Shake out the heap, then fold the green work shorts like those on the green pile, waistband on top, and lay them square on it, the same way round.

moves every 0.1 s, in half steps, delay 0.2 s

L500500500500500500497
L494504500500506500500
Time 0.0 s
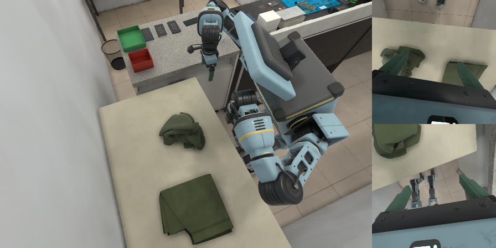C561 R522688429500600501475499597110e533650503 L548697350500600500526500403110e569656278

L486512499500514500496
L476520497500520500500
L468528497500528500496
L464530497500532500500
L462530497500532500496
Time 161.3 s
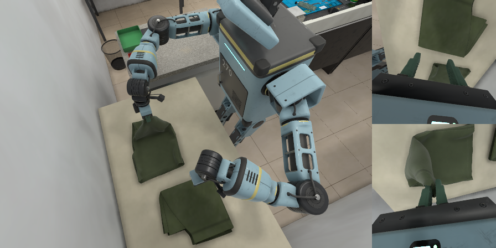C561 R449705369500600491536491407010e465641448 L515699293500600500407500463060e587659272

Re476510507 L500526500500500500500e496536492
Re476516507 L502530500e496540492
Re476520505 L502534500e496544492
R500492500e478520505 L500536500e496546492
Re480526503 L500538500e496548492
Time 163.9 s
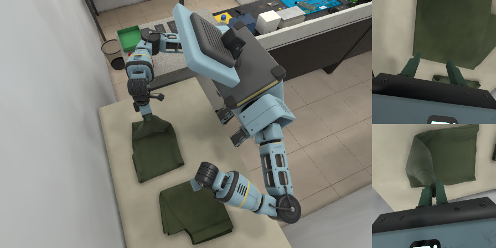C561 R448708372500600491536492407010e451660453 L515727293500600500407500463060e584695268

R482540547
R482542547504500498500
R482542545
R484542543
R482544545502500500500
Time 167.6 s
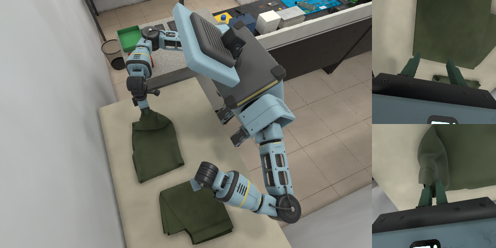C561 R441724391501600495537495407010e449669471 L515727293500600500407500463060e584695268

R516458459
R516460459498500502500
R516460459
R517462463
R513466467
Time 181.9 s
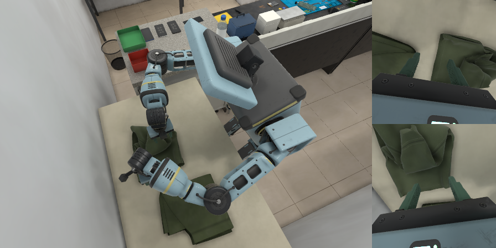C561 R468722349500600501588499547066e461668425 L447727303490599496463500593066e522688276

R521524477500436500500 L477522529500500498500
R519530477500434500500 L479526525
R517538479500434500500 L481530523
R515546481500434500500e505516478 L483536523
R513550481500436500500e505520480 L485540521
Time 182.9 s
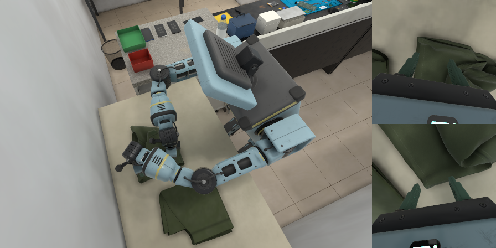C561 R478743337500600500482500598066e465680412 L436744317491599496463501593066e513694294

R502508498
L500500500
hold
L500502500
R496506502 L500508500
R494514502 L500516500
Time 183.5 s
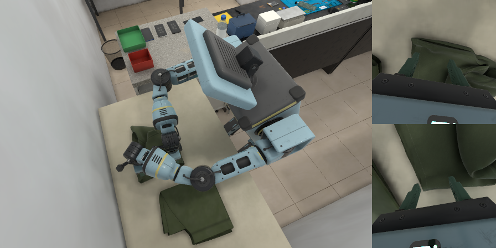C561 R479749336500600500464500593066e465683411 L435749318490599496463501593066e513696296

R494522504 L502522500
R494528504 L502526502
R496530502 L500528500
R498530502 L500528500e500506502
R498526500 L500526500
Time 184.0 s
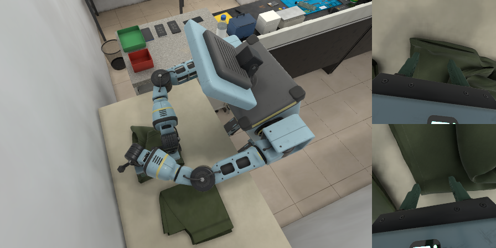C561 R478753337500600500464500593066e465686412 L435753318491599496463500593066e513699296

R500522500 L500522500
R500518500 L500518502
R500514500 L500512500
L500508500
hold
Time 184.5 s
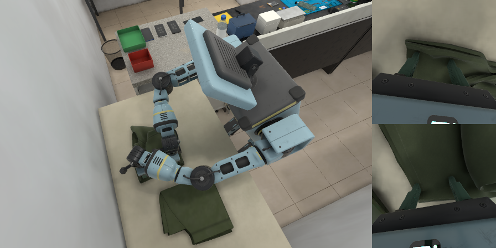C561 R477760337500600500464500593066e466690411 L435760318491599496463501593066e513701297

hold
R500504500500500500490 L500506500502500500490
hold
L500506500
R498504502502500500497 L500506500500500500497
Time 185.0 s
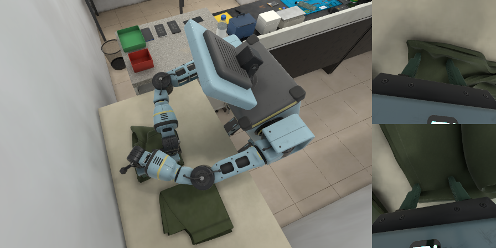C561 R477760337500600500464500593058e466690411 L435760318490599496463500593056e513701297

hold
R500504500
R500504500500500500490 L500506500500500500490
hold
hold
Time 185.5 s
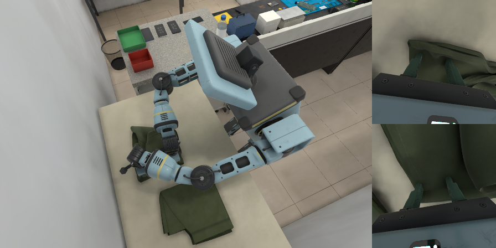C561 R477760337500600500464500593053e466690411 L435760318490599496463501593054e513701297

L500506500502500500500
R498504502500500500490 L500506500502500500490
hold
R500504500500500498497 L500506500500500500497
R500504500
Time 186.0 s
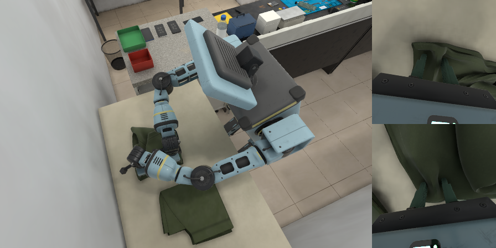C561 R477760337500600500464500593034e466690411 L435760318490599496463500593034e513701297

hold
R500504500502500500490 L500506500500500500490
hold
hold
hold
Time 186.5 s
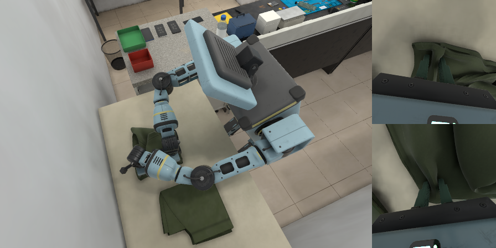C561 R477760337500600500464500593022e466690411 L435760318490599496464501593023e513701297

R500504500500500500490 L500506500502500500490
L500506500502500500490
L500506498500500500496
hold
R500504502500500500493 L500506498500500498493
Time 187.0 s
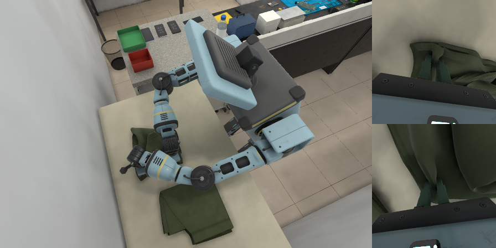C561 R477760337500600500464500593014e466690411 L435760318490599496464500593014e514701297

R500504502500500500493 L500506496500500498493
R500506502500500500494 L500506496500500500494
R500506502502500500494 L502506496500498500495
R500506502502500500495
hold
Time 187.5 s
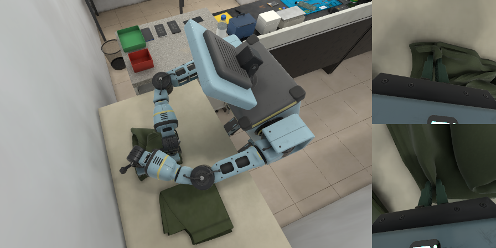C561 R477760337500600499464500593011e466690411 L435760318490599497464500593007e513701297

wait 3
R500498502 L500498496
R500486502 L502488496
R502476502 L502476498
R504468500 L502466500
R504468500 L502468500
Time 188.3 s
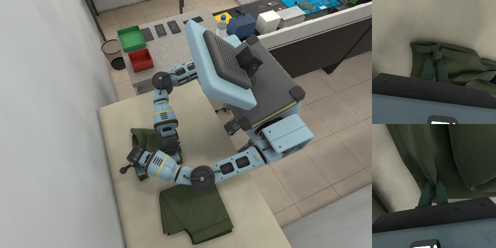C561 R477759337500600500464500593011e466689411 L435759318491599496463500593007e514701296

R504470502 L500472500
R502478500 L500478498
R500484500 L500484500
R502492500 L500492500
hold
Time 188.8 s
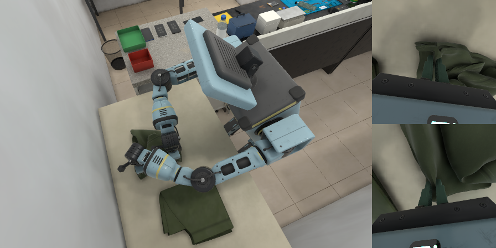C561 R478751337499600500464500593011e465685412 L436751318491599496463500593007e513697295

hold
hold
R504484502498500498500 L502484502
R506466506496500498500 L506464506502502502500
R508450510494500498500 L508448510
R510442512494500496500 L509440514504500502500
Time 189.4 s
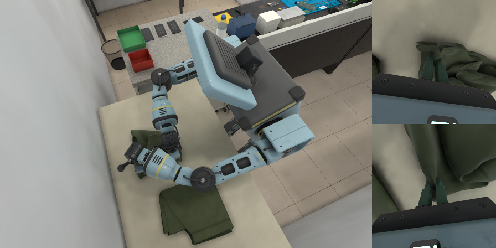C561 R478749337500600500464500593011e465684412 L436749318491599496463500593007e513696294

R511438516494500496500 L509434516506500502500
R511438518494500496500 L511436518506500502500
R513440520494500496500 L511436520506500502500e498470492
R513442520492500496500e493468530 L511438522504500502500e498468494
R513444522492500496500 L511440524504500502500
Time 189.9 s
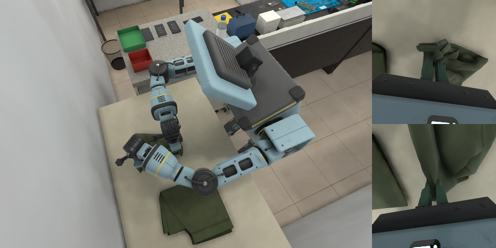C561 R481733341502600493464507593011e462677419 L439733322488599500464495593007e514691291

R513444526494500496500 L511440528506502502500
R513446528494500496500 L511442530506502502500
R513446530494500496500 L513442532504500502500
R513448534494500496500 L513444536504500502500
R515448535494500496500 L514444540506500502500
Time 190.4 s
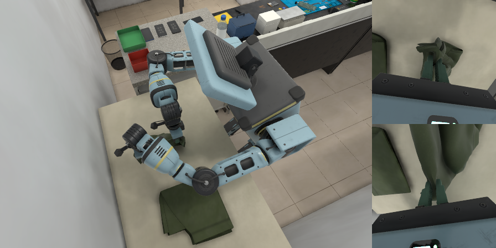C561 R484717347505599486464515592011e461669429 L442716329487599505465490593007e513684290

R515450537494500496500 L512444542506500502500
R514452540494498496500 L512448542504502502500
R513456538494498496500 L512454542504502502500e496464512
R513462534494500496500 L511462538504500502500e500460506
R509472528 L509468528504500500500e498474510
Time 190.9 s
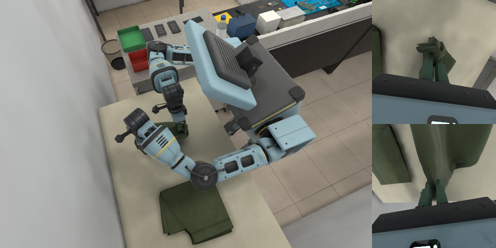C561 R488703357508598480464522591011e460665440 L445701340485598509465486593007e511677294

R507482520498500498500 L507478520e498488510
R504490510 L502490512502500500500e498496506
Le502494498
hold
hold
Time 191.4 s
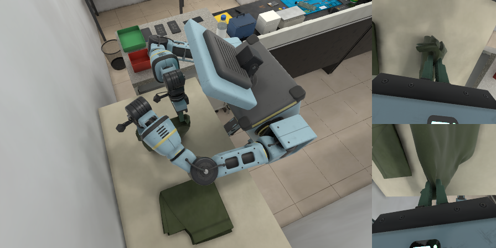C561 R490696364509597476465526590011e461662447 L447694347485598512466483592007e511671297

hold
hold
hold
hold
hold
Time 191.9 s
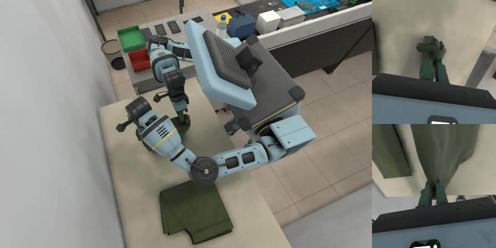C561 R490696364509597476465526590011e461662447 L447694347484598512466483592007e511671296

hold
hold
R500492500e500500498 L500490500500500502500e500502504
R502478500e500502494 L500474500e500496510
R502462500498500502500e502494492 L500460500e503478514
R502452502e506486492 L502450500498500502500e505466516
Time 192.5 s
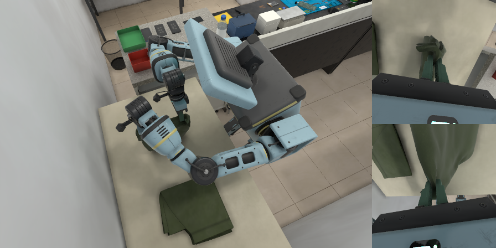C561 R490695364509597476465526590011e461662447 L447692347484598512466483592007e511671297

R502440502500500502500e510472492 L502436502e507456520
R502446500e512468496 L500444500e509456518
R502456500e512468500 L500456500e511458514
R502466500500500500500e512472502 L500464500e512462512
R502466500e514470503 L500464500500500502500e515464513
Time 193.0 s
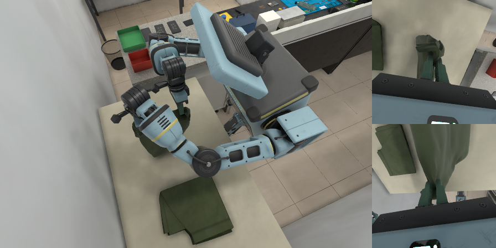C561 R490681364507597475464526590011e463657445 L448678347482598511466483593007e512661301

R502462500e518466505 L502462502e517460517
R502458502e522462507 L502460502e519454521
R500462502e524464507 L500462500e521452527
R498466500e528470507 L498468500e523456533
R498478500500500498500e530476507 L496482500500500498500e526460539
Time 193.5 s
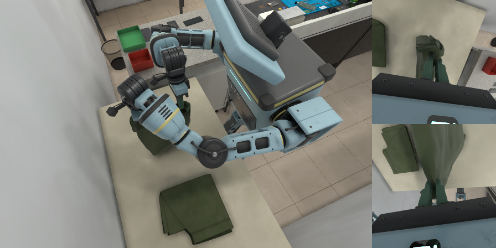C561 R491670364507597475464526590011e467647446 L448666347482598511466483593007e516649306

R498494498502500496500e526488507 L496500498502500496500e522476539
R496506498e512506500 L496514496e509498522
L496512498e500508506
R500502500 Le496504498
hold
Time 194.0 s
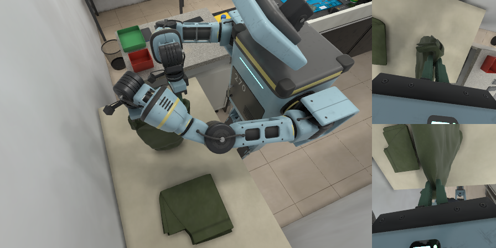C561 R490666364509597476464526590011e474643447 L447664347484598512466483592007e522641315

hold
L502496500500500500500
B500498500
B500492500
B500485500
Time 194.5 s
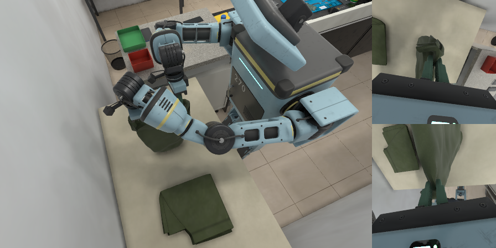C561 R490667364509597476464526590011e474643447 L447665347484598512466483592007e522642315

R498498506 B500478500
B500473500
B500469500
B500468500
B500468500
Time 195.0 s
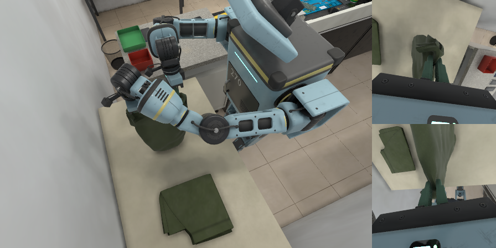C561 R486667374509597476464526590011e470643455 L443665357484598512466483592007e518642323

B500469500
B500473500
B500479500
B500485500
B500492500
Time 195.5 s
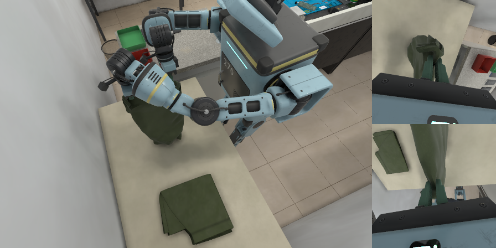C561 R480667390509597476465526590011e464643471 L437665373484598512466483592007e512642339

hold
hold
R502500498 L502500498 B500500500
R500500500 L500500500
hold
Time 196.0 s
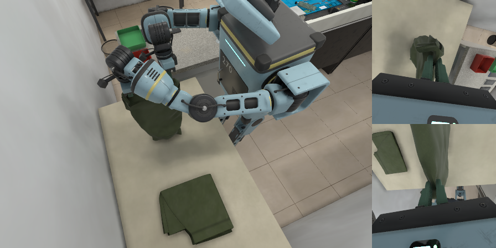C561 R479667392509597476464526590011e463643475 L436665375484598512466483592007e510642343

R502486500498500500500 L502486500
R506470496496500498500 L506468496502500502500
R510452494494500496500 L508452492
R510444492492500496500 L508444492504500504500
R510438492492500496500 L508438492504502504500
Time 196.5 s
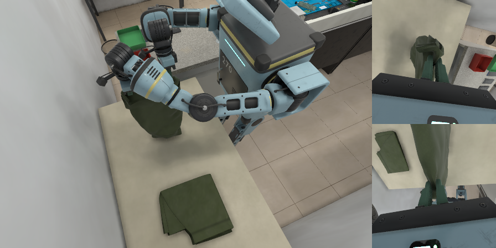C561 R479662391510596474465528589011e463642475 L437660375483598513466482592007e510640343

R510436492492500496500 L510438490504502504500
R512436492492500496500 L510436492504500504500
R512438492492500496500 L510438492504500504500
R510442494492500496500 L508442494e512454498
R508448494492500496500 L506448494502500504500e512456496
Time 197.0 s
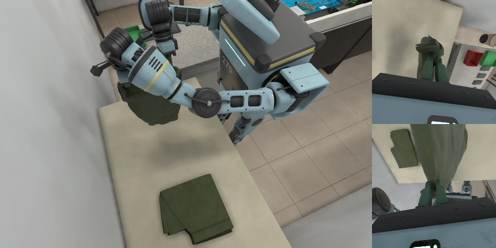C561 R482647389512594467466535587011e463635472 L439645372481597516467478592007e512632342

R508458496494500496500 L506458494
R506468496496500498500 L506468494504500502500
R504482498496500498500 L502482498
hold
R500500500500500500500
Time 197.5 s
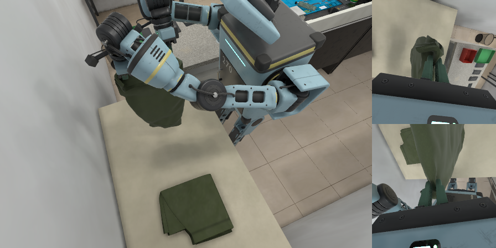C561 R484634387515591461467542585011e464629470 L441632371478596520468474591007e514622342

R500500500
hold
hold
hold
hold
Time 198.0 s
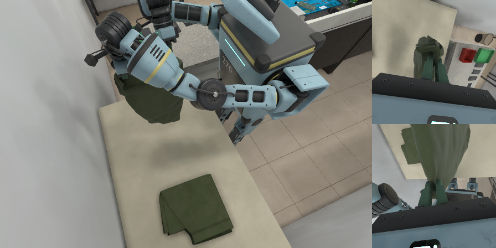C561 R484634387515591461467542584011e464629470 L441631371478596520468474591007e514622342

hold
hold
hold
hold
hold
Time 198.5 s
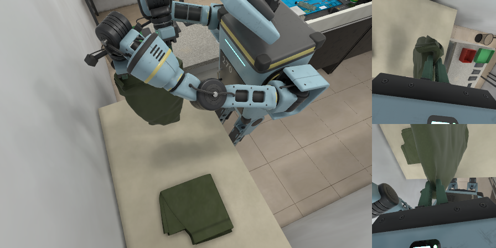C561 R484634387515591461467542584011e464629470 L441631371478596519468474591007e514622342

hold
hold
hold
hold
hold
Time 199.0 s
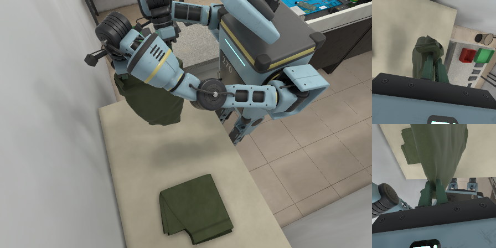C561 R484634387515591461467542584011e464629470 L441631371478596519468474591007e514622342

hold
hold
hold
hold
hold
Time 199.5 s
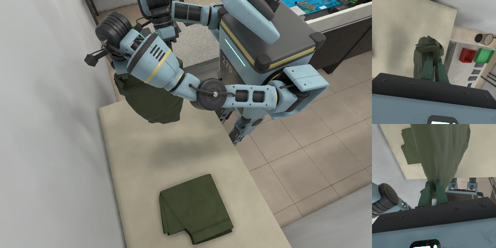C561 R484634387515591461467542584011e464629470 L441631371478596519468474591007e514622342

hold
hold
hold
hold
hold
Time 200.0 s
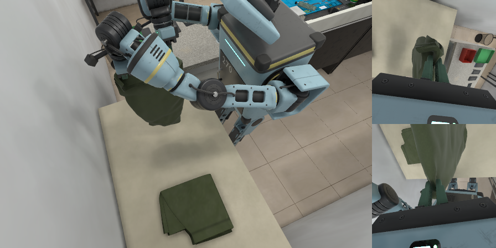C561 R484634387515591461467542584011e464629470 L441631371478596519468474591007e514622342

hold
hold
hold
R522498447 L520498445e514506441
R546500390 L542498386e536508383
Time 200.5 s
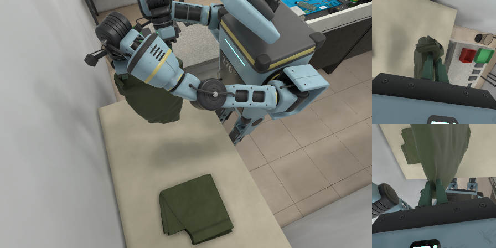C561 R484634387515591461467542584011e464629470 L441631371478596519468474591007e514622342

R562510346 L558508344500500502500e561504356
R568518331 L566518331e583496355
R562522354 L560522352e580502385
R550520388 L548520384e559514422
R528512437 L526512437e532512459
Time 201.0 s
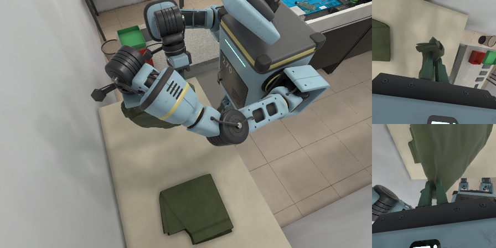C561 R496636353515591462467541585011e472624444 L454634337477596519468474591007e526622313

R507516486 L503516486e507510486
R485568535502500500500 L483570535e492540492
R471630569506500502500 L471632569e484572495
R458682594508500502500 L460684596e474596505
R452718612510500504500 L452718616502500500500e465610525
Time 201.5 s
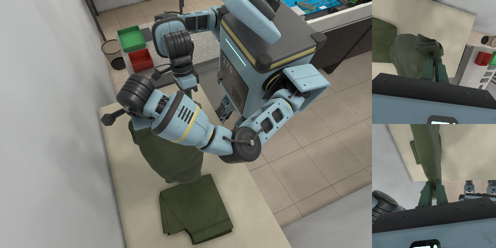C561 R499649347514591462467541585011e477627434 L457647330478596519468474591007e534628302

R451744626512500504500 L451742626e456620550
R451740630512500504500 L451738632e453616576
R455704620512500504500 L455704622e458604594
R464642595512500506500 L466644597e469578587
R476582565510500504500 L476582565
